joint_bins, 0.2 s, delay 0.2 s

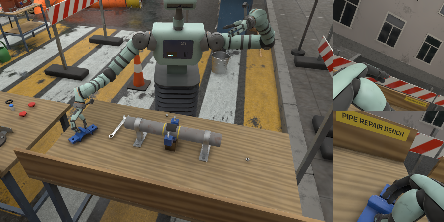R joints 20 44 16 76 62 -69 50, 551 -528 853, 28 35 -89, 78 -63 0, 28, tips 12 19 104, 20 60 105, 5 60 105. L joints 20 90 35 122 132 -57 94, 376 227 1350, 10 -95 -28, -99 -8 -10, 81, tips 13 10 103, 18 -89 104, 3 -89 105. Torso joints 251. Base. Camera 1538 -37 1760, -79 -2 -61, -3 100 0

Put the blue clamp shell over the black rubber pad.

128 128 128 128 128 128 128 61 128 131 128 128 126 128 128 125 128 128 128 128 128 128 128 128 255 128 128 128 128 128 128 128 128 128 128 128 128 128
